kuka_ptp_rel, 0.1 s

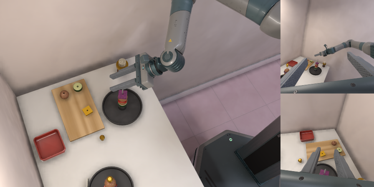R joints 68 78 -92 125 16 -70 -84, 598 -524 240, 71 -37 -60, -46 -89 0, 44. L joints 29 34 1 139 -74 68 9, 429 95 524, 12 -99 -7, -91 -14 38, 128. Torso joints 893. Camera 859 -4 1285, -28 -37 -89, -86 50 6

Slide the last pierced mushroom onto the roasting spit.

R: PTP_REL {A1 2.32, A2 -0.70, A3 -1.96, A4 -4.74, A5 1.63, A6 5.33, A7 -2.80}
L: PTP_REL {A1 -0.07, A2 -0.02, A3 -0.01, A4 -0.03, A5 -0.01, A6 0.01, A7 -0.08}
